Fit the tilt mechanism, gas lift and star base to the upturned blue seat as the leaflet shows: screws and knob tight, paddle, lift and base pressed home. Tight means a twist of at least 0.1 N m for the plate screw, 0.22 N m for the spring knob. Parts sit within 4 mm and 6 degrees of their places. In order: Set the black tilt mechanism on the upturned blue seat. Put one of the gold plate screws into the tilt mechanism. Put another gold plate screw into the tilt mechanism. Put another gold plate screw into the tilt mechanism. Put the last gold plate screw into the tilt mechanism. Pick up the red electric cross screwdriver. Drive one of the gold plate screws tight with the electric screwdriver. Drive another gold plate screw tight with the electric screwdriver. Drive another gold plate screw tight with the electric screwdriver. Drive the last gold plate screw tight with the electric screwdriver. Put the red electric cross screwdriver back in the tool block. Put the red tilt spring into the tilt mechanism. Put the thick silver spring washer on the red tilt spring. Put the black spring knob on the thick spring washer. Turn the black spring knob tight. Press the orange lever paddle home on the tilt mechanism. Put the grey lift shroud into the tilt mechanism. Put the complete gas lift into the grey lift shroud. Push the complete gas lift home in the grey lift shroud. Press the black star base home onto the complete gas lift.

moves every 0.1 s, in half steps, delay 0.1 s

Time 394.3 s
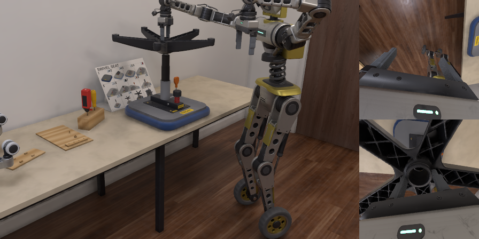C522 R477596807500600500541500591063e538561841 L565577638500600500471500596110e637529640

hold
hold
R504486501
R506484500
hold
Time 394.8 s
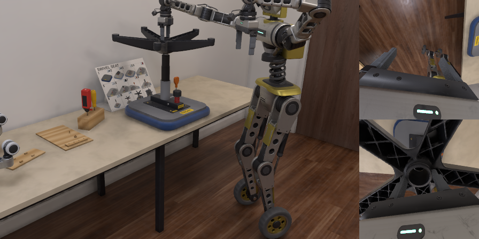C522 R477596807500600500541500591063e538561841 L565577638500600500471500596110e637529640

hold
hold
R508496497
R512504495
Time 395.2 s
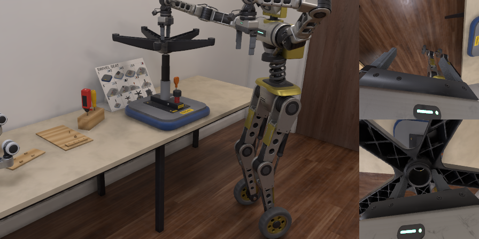C522 R478596807500600500541500591063e538562841 L565577638500600500471500596110e637529640

R511508496
R504508498501500498500
R501508498
R503508500
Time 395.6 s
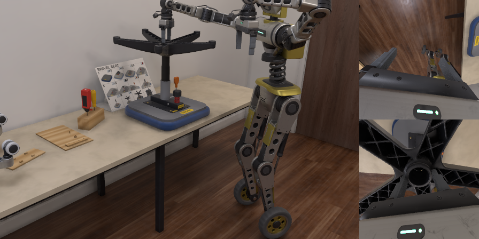C522 R479601806500600501541499591063e538564842 L565577638500600500471500596110e637529640

R503504500
R503500500
hold
hold
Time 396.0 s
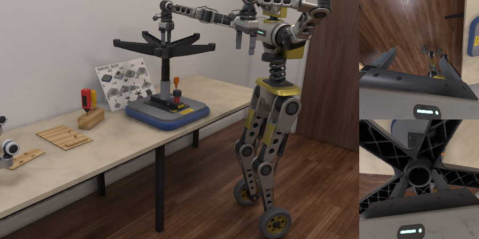C522 R479603806500600500541499591063e539565843 L565577638500600500471500596110e637529640

hold
R504492498
R504500498
R503514500
R503524500
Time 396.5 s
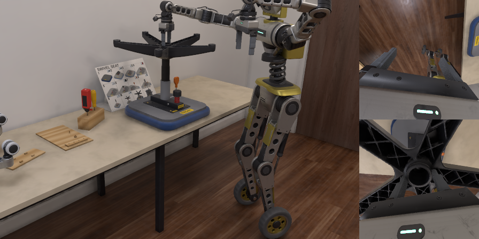C522 R479605806500600500541500591063e539566844 L565577638500600500471500596110e637529640

R503528500
R503528497
R504522498
R503516500
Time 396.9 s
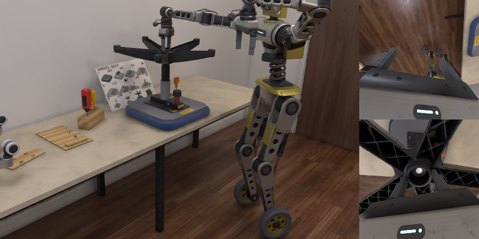C522 R479614806500600501541499591063e539569845 L565577638500600500471500596110e637529640

R503512500
R504514498
R503520500
R503528500
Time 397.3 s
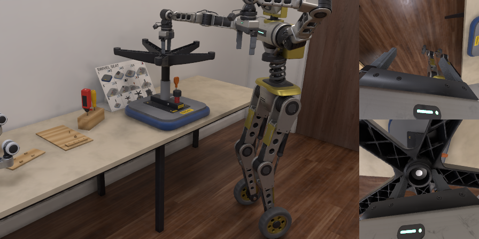C522 R479616806500600500541500591063e539570845 L566577638500600500471500596110e637529640

R503530500
R504532498
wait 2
R504528498
R504524498
R504512498
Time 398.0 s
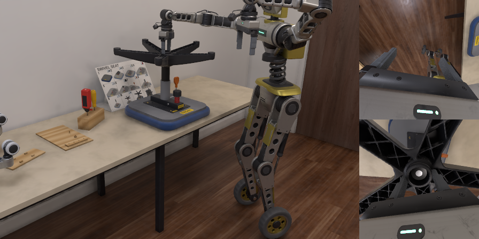C522 R479616807499600500541500591063e539570845 L566577638500600500471500596110e637529640

R504500498
R504488498
R504478498
R504472498
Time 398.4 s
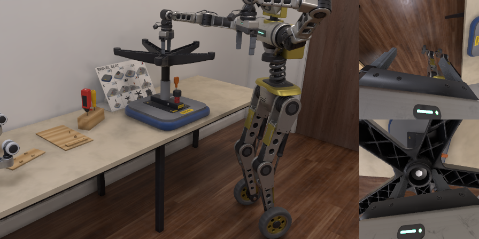C522 R479616807499600500541500591063e539570845 L565577638500600500471500596110e637529640

R503470497
R503468497
hold
hold
R504478498500500500522
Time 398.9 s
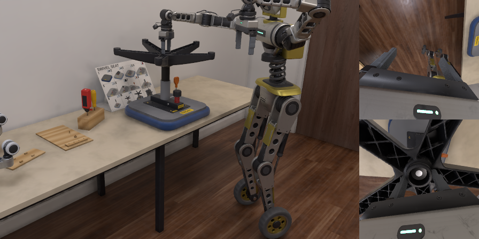C522 R479616807500600500541500591063e539570845 L565577638500600500471500596110e637529640

hold
hold
hold
R499502502
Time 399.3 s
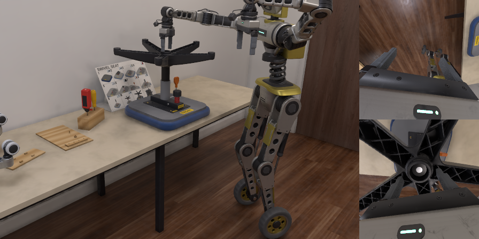C522 R479612806499600500541501591085e539569845 L566577638500600500471500596110e638529640

R503486500
R506468500
R506450500
R521442500
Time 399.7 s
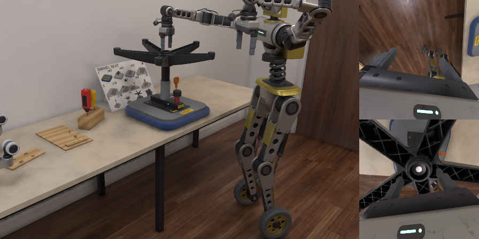C522 R479608806500600500541500591085e539566844 L566577638500600500471500596110e637529640

R548448499
R571458501
R588464499
R594470499
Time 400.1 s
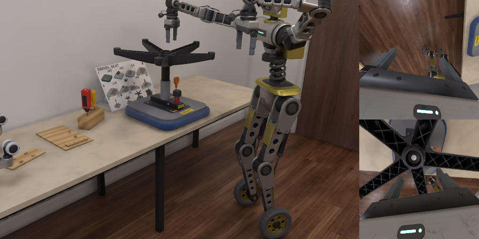C522 R491597806499600500541500591085e545564852 L566577638500600500471500596110e637529640

R594472499
R577478500e532492533
R552486501
R530492499
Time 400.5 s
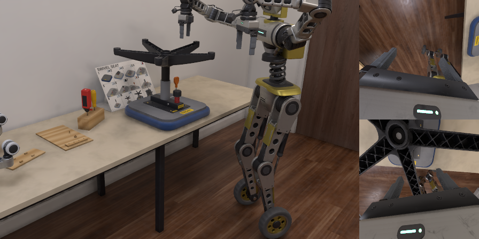C522 R509591807499600500541500591085e551563859 L566577638500600500471500596110e637529640

hold
hold
hold
hold
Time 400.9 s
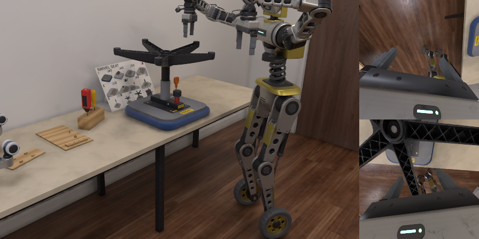C522 R511590806500600500541500591085e552563860 L566577638500600500471500596110e637529640

hold
R498502499
hold
R497502500
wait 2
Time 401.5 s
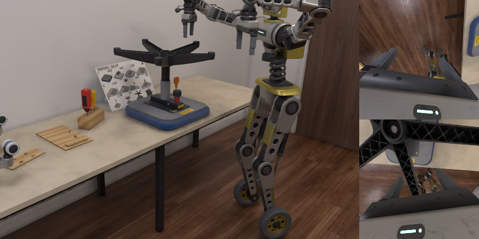C522 R511591806500600500541500591085e551563860 L566577638500600500471500596110e637529640

hold
hold
hold
hold
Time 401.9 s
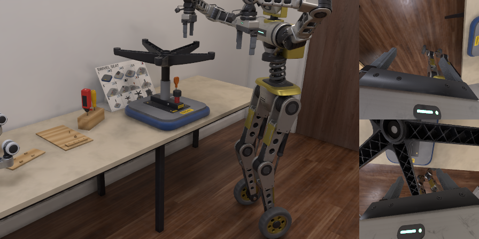C522 R511591806500600500541500591085e551563860 L566577638500600500471500596110e637529640

hold
hold
hold
hold
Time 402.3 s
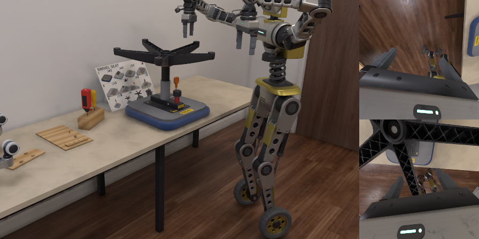C522 R511591806500600500541500591085e551563860 L566577638500600500471500596110e637529640

done
